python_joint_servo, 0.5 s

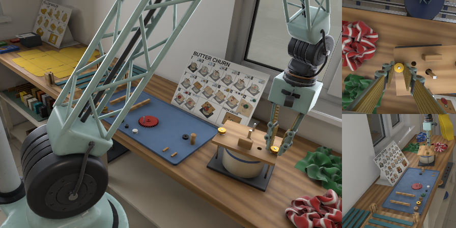R joints 20 30 117 0 33 161, 652 -222 167, 0 0 -100, 0 100 0, 28. Torso joints 167. Base. Camera -148 -395 716, 67 53 -53, 65 -76 7
arm.servo_j([0.342, 0.528, 2.034, -0.001, 0.580, 2.806])
arm.gripper.move(0.028)
torso.move(0.167)
base.move(0.000, 0.000, 0.000)

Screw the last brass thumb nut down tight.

arm.servo_j([0.342, 0.529, 2.028, -0.003, 0.592, 2.818])
arm.gripper.move(0.040)
